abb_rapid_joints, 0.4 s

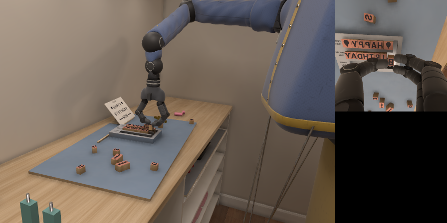R joints 99 39 -119 121 -67 -6 -5, 611 -182 77, 0 1 -100, -100 9 0, 10, tips 0 -18 159, 15 15 160, -15 15 160. Torso joints 801. Base. Camera 328 868 455, 19 -94 -28, -98 -21 5
MoveAbsJ [98.7,38.9,-118.5,121.5,-66.5,-6.2,-5.4], vmax, fine, tool0;
g_MoveTo 10.5;
Set_thumb [0.0,-17.6,158.7];
Set_index [15.2,15.4,160.3];
Set_middle [-15.2,15.3,160.2];
Set_torso [801.4];
Set_base [0.0,0.0,0.0];

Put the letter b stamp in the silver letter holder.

MoveAbsJ [98.5,38.8,-118.6,121.3,-66.5,-6.3,-5.7], vmax, fine, tool0;
g_MoveTo 0.0;
Set_thumb [0.0,-13.7,156.7];
Set_index [15.2,13.0,159.1];
Set_middle [-15.2,11.4,158.3];
